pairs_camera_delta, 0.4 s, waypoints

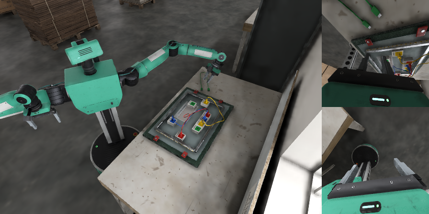R -609 87 988, 3 69 72, -93 28 -23, 110. L 365 -218 1476, -41 77 49, 45 63 -63, 38. Base. Camera 1053, -3 -69 -72

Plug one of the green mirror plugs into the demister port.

R: position x=+0 y=+0 z=+0 | L: position x=-2 y=-9 z=+46 rotation rx=-6.6 ry=-21.5 rz=-11.3 | base forward=+0 left=+0 turn_left=+0.0
